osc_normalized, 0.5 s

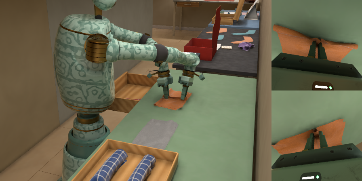R 539 -25 822, -23 -25 -94, -47 -82 33, 18. L 455 22 815, 15 -10 -98, 53 85 0, 9. Base. Camera 106 -1578 1512, 10 92 -38, 99 -11 0

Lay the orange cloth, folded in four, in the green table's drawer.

[0.002, -0.001, 0.003, 0.000, 0.000, 0.002, 0.82, 0.000, 0.000, 0.000, 0.000, 0.000, 0.000, 0.91, 0.000, 0.000, 0.000]
